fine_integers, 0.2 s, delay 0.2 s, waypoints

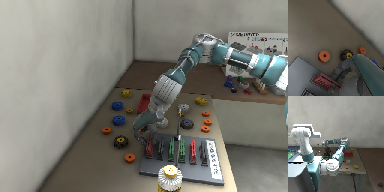R 557 -8 57, -25 -7 -97, 97 -8 -25, 11, tips 15 33 124, 24 59 125, 6 60 125, -10 42 56, -22 41 51. Base. Camera 501 574 538, 12 -88 -45, -99 -14 1
55739,-798,5661,-21967,-20422,3520,1120,1468,3348,12420,2416,5901,12546,591,6033,12509,-966,4199,5604,-2183,4123,5080,0,0,0

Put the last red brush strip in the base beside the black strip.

55979,-763,5401,-21734,-20229,2872,0,1656,4794,11953,2270,5202,12348,618,5395,12200,-976,4217,5588,-2135,4084,5160,-63,3,-2
